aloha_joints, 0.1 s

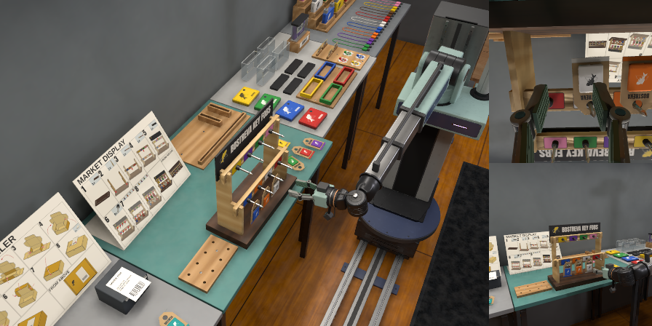R joints 7 77 138 138 -79 -83 -79, 751 -311 905, -5 -98 -21, 100 -5 -1, 48. Torso joints 626. Base. Camera 1893 95 2148, -64 -35 -68, -48 88 0
[0.124, 1.348, 0.138, 0.138, -1.377, -1.451, -1.382, 0.50, 0.626, 0.000, 0.000, 0.000]

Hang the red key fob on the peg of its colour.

[0.182, 1.434, 0.098, 0.098, -1.077, -1.390, -1.534, 0.50, 0.626, 0.000, 0.000, 0.000]
